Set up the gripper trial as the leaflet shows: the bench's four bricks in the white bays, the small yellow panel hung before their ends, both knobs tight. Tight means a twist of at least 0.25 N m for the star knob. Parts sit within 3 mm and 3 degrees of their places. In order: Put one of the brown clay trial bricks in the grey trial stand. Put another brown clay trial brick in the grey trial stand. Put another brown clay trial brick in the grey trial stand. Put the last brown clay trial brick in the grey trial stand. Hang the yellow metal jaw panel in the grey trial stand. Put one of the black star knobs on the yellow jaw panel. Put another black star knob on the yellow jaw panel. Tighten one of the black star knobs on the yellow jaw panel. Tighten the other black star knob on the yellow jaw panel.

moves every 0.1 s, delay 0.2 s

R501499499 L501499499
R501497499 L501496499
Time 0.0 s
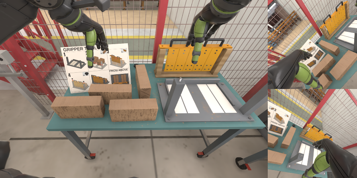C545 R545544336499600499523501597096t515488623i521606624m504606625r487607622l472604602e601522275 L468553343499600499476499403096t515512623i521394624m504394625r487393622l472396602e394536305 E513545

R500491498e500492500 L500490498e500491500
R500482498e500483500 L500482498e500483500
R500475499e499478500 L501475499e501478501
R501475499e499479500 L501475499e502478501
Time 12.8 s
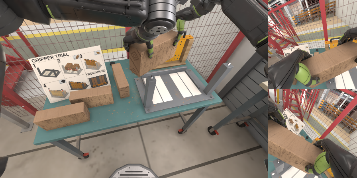C550 R541565380482598492432493573061t514510625i522585626m504586625r488587622l472589609e592545300 L512565353520594527567507426061t515492625i520416625m503416625r487416622l472416609e444511302 E500550

Re492497504 L498491499501498499500e507505502
Rt505540490r500495500 L493490497e501500500
Le501501500
hold
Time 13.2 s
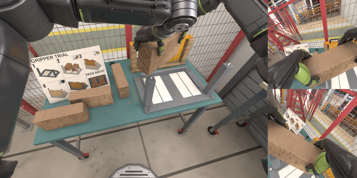C550 R544565383482598492430493571061t514510625i522585626m504586625r488587622l472589608e589544302 L516565354519594528570507429061t514492625i520416625m503416625r487416622l472416609e450513302 E500550

hold
B500497502
B499493506
B499488511
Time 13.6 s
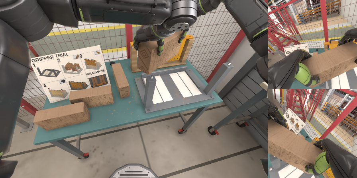C550 R544565383482598492430493571061t515510625i522585626m504586625r488587622l472588609e589544302 L516565355520594528570507429061t514492625i520416625m503416625r487416622l472416609e450513303 E500550

B498482515
B498477520
B498473524
Rt505540490l501499500 B497468528
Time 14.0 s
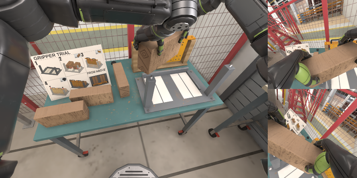C550 R544565383482598492430493571061t515510625i522585626m504586625r487587622l472588609e590544301 L517565355520594528570507429061t514492625i520416625m503416625r487416622l472416609e450513303 E500550

B497463532
B497460535
B497457538
B496453541
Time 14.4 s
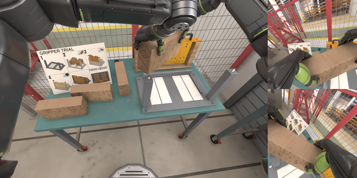C550 R544565383482598492430493571061t515510625i522585626m504586625r488586622l472588608e589544301 L516565355520594528570507429061t514492625i520416625m503416625r487416622l472415609e450513304 E500550

B496449544
B496446547
R500493497 B497444549
B497442551
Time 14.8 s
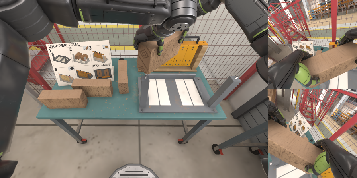C550 R544565383482598492430493571061t515510625i522585626m504586625r488586622l472588608e589544301 L516565355520594528570507429061t514492625i520416625m503416625r487416622l472415609e449513304 E500550

B496440552
B496439554
B496438554
B496437555
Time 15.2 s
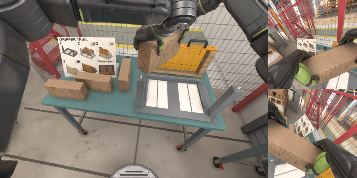C550 R544565383482598492430493571061t515510625i522585626m504586625r488586622l472588608e588544301 L516565355520594528570507429061t514492625i520416625m503416625r487416622l472415609e448513304 E500550

B496438555
B496439553
B496440552
B497441552
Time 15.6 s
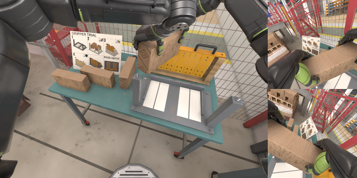C550 R544565383482598492430493571061t515510625i522585626m504586625r488586622l472588608e587544301 L516565355520594528570507429061t514492625i520416625m503416625r487416622l472415609e448513305 E500550

B497442551
B496445548
B496448545
B497450543
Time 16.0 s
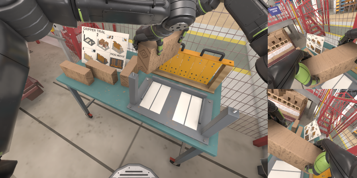C550 R544565383482598492430493571061t515510625i522586626m504586625r488586622l472588608e587544301 L516565355520594528570507429061t514492625i520416625m503416625r487416622l472415609e448513304 E500550

B497454541
B497458537
B497461534
B497466530
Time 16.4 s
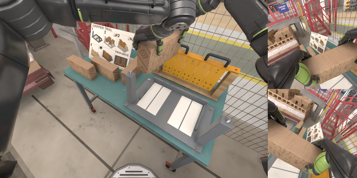C550 R544565383482598492430493571061t515510625i522585626m504586625r488586622l472588608e587544301 L516565355520594528570507429061t514492625i520416625m503416625r487416622l472416609e448513304 E500550

B497471526
B497475522
B498480518
B499484514
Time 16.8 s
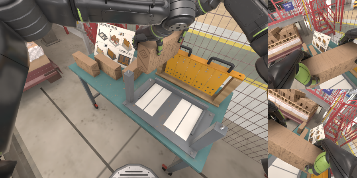C550 R543565383482598492430493571061t515510625i522585626m504586625r488586622l472588608e588544301 L516565355519594528570507429061t514492625i520416625m503416625r487416622l472415609e448513303 E500550

Rt506540490m499489499l502500500 B499490509
B499495504
hold
hold
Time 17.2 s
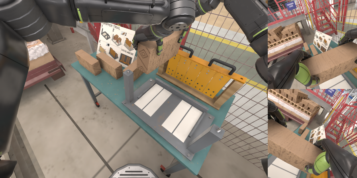C550 R543565383482598492430493571061t516510625i522585626m504586626r488586622l472589608e588544302 L516565355519594528570507429061t514492625i520416625m503416625r487416622l472415609e448513303 E500550

hold
hold
hold
hold
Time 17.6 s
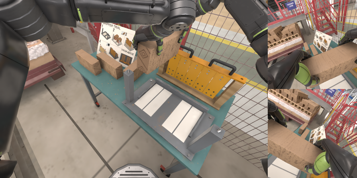C550 R544565383482598492430493571061t516510625i522585626m504586626r488586622l473589608e590544302 L516565355520594528570507429061t514492625i520416625m503416625r487416622l472415609e450513303 E500550

hold
hold
R498494496500500500500 L497494496
R497505496501500499500 L496506495
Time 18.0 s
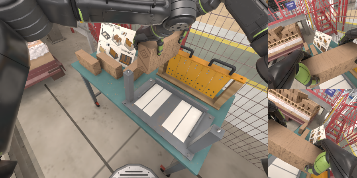C550 R544565383482598492430493571061t516510625i522585626m504586626r488586622l473589608e589544302 L516565355520594528570507429061t514492625i520416625m503416625r487416622l472415609e450513303 E500550

R496518495 L496520495501499499500
R495532495501500498500t505540490l500501500 L495534495501499498500
R494538496502499498500 L494541496502499498500e501524511
R492542496502499498500 L494545495502498498500e503525510
